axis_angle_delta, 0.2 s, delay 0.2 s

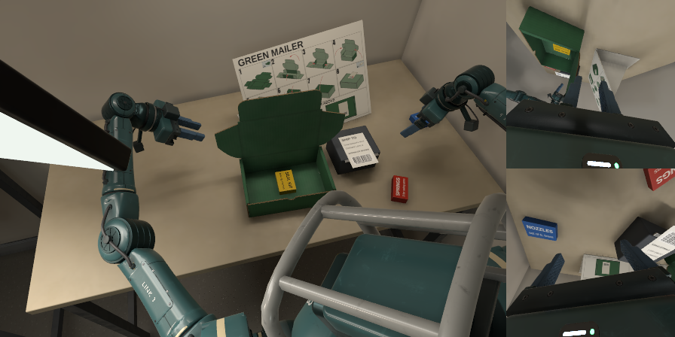R 539 -407 128, 36 13 -92, -53 84 -9, 105. L 625 200 193, 5 -74 -67, 100 8 -2, 33. Base. Camera 1 158 857, 57 -9 -82, -24 -97 -7

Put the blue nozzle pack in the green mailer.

right position: 5.1 -7.6 -0.6; rotation: 0.29 -0.28 -0.92 16.9
left position: 1.6 -0.8 1.5; rotation: -0.77 -0.16 -0.62 0.2; gripper: 3.0
base: 0.0 0.0 0.0
